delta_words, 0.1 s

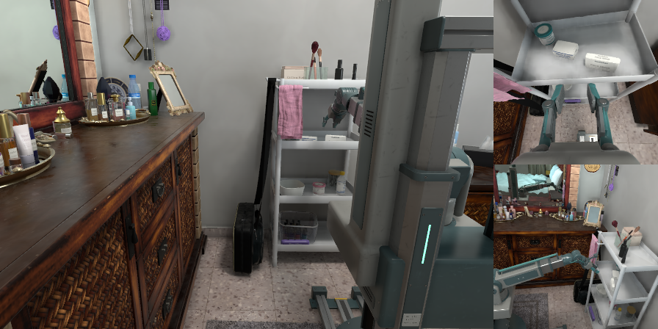R 401 231 1475, -7 64 77, 100 8 2, 40. Base. Camera 675, 0 28 96, 100 -1 0

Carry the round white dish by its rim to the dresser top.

R left 12 down 70 near 1 tipnear 1 tipleft 1 B500500500
